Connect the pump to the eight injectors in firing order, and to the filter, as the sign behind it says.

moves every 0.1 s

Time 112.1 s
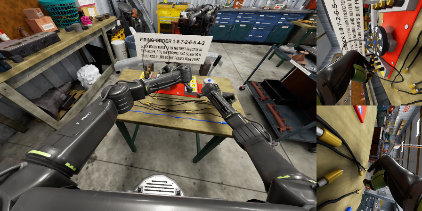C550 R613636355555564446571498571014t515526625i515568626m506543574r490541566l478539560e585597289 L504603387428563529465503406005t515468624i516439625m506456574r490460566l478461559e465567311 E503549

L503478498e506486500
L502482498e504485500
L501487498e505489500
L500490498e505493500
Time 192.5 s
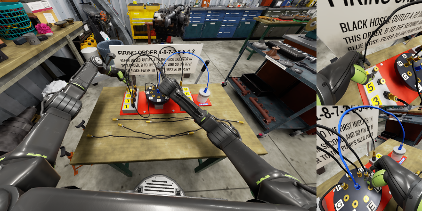C550 R512613377464579550584504554001t515535624i517558626m506545562r490543556l478542551e563602292 L449616394556580476490478403019t513474624i514423625m506456576r490459564l478460558e416574306 E503549

L492514498501500512500i501506501r500500502l500500501
L495511497500500511500t501501500
L498508496500500510500i501506500m500500499
L499506496501500508500l501501501
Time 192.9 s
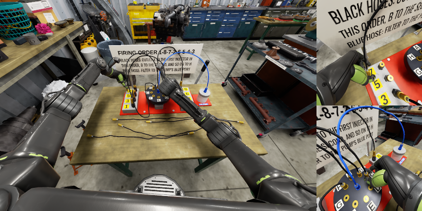C550 R512614377464579550584504554001t515535624i517558626m506545562r490543556l478542551e563602292 L446622394542588477493477403019t515476625i515428626m506457575r490459566l478460559e415574305 E503549

L499507496501499505500
L499507496500500503500
L499507497
L499506497500500500500
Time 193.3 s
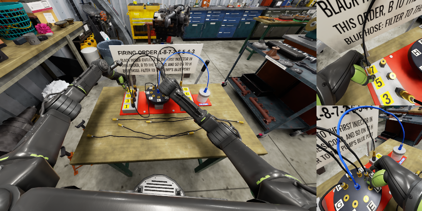C550 R512613377464579550584504554001t515535624i517558626m506545562r490543556l478542551e563602292 L445626393537590477495477403018t515477625i515430625m506457574r490459566l479461560e415576305 E503549

L499504497
L499503497
hold
hold
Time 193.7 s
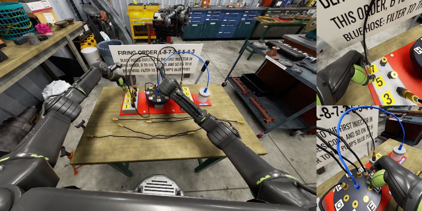C550 R512614377464579550584504554001t515535624i517558626m506545562r490543556l478542551e563602292 L444628393538590477495478403018t515477625i515430625m506457574r490459566l479461560e414577304 E503549

hold
hold
hold
hold
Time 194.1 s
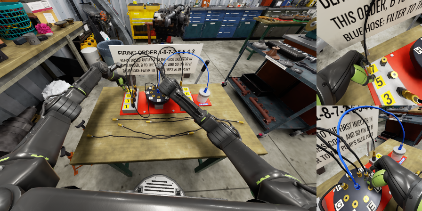C550 R512614377464579550584504554001t515535624i517558626m506545562r490543556l478542551e563602292 L444628393538590477495478403018t515477625i515430625m506457574r490459566l479461560e414577304 E503549

hold
hold
hold
L500500500
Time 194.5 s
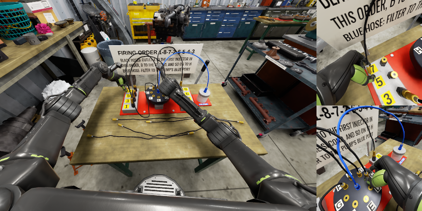C550 R512614377464579550584504554001t515535624i517558626m506545562r490543556l478542551e563602292 L444628393538590477495478403018t515477625i515430625m506457574r490459566l479461560e414577304 E503549

L498501502
L497501502
L498500501
L499499500
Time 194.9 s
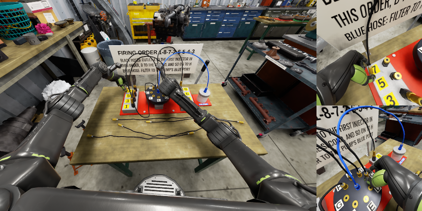C550 R512614377464579550584504554001t515535624i517558626m506545562r490543556l478542551e563602292 L442629394538590477495477403018t515477625i515430625m506457574r490459566l479461560e417576305 E503549

hold
hold
hold
Rt503512496i501486495
Rt502511497i500488496 L502499499t500495500i500505500
